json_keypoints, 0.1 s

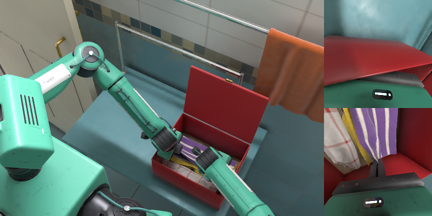R 522 -361 57, 36 -24 -90, 93 1 37, 3. L 516 -140 56, 37 0 -93, 93 2 37, 3. Base. Camera -87 -480 1328, 48 31 -82, 53 -85 -1
{"right": {"points": [478.5, -332.0, 165.3, 511.2, -360.6, 52.9, 532.4, -360.5, 61.3]}, "left": {"points": [471.5, -140.7, 167.5, 526.3, -140.2, 60.2, 505.3, -140.7, 51.8]}, "base": [0.0, 0.0, 0.000]}

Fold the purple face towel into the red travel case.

{"right": {"points": [477.3, -332.9, 163.5, 509.2, -361.3, 50.7, 532.1, -361.1, 59.8]}, "left": {"points": [470.9, -140.3, 165.7, 524.5, -140.1, 57.9, 505.9, -140.4, 50.5]}}
